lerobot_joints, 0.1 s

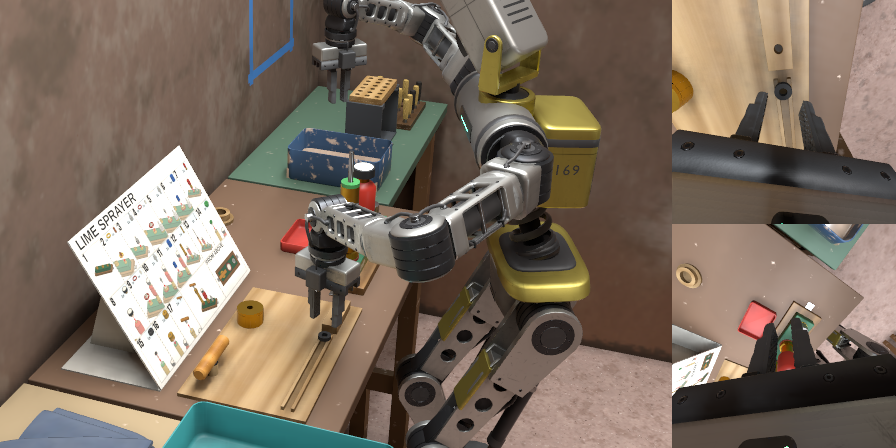R joints 119 78 -95 119 -73 108 109, 333 -335 292, 0 0 -100, -91 -42 0, 18. L joints 87 52 -105 118 80 -75 120, 370 196 68, 0 0 -100, -80 61 0, 38. Torso joints 395. Base. Camera 444 1630 1021, -5 -88 -47, -100 4 4
{"right_j1.pos": 119.2, "right_j2.pos": 77.9, "right_j3.pos": -94.6, "right_j4.pos": 118.9, "right_j5.pos": -72.6, "right_j6.pos": 107.7, "right_j7.pos": 108.8, "right_grip.pos": 16, "left_j1.pos": 86.7, "left_j2.pos": 52.2, "left_j3.pos": -105.1, "left_j4.pos": 118.4, "left_j5.pos": 79.7, "left_j6.pos": -75.4, "left_j7.pos": 120.5, "left_grip.pos": 35, "t1.pos": 394.8, "forward.pos": 0.0, "left.pos": 0.0, "turn_left.pos": 0.0}

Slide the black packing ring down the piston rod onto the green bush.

{"right_j1.pos": 119.2, "right_j2.pos": 77.8, "right_j3.pos": -94.6, "right_j4.pos": 118.8, "right_j5.pos": -72.6, "right_j6.pos": 107.7, "right_j7.pos": 108.8, "right_grip.pos": 16, "left_j1.pos": 85.3, "left_j2.pos": 51.8, "left_j3.pos": -105.6, "left_j4.pos": 117.6, "left_j5.pos": 78.3, "left_j6.pos": -74.3, "left_j7.pos": 120.4, "left_grip.pos": 35, "t1.pos": 394.8, "forward.pos": -0.1, "left.pos": 0.0, "turn_left.pos": 0.0}
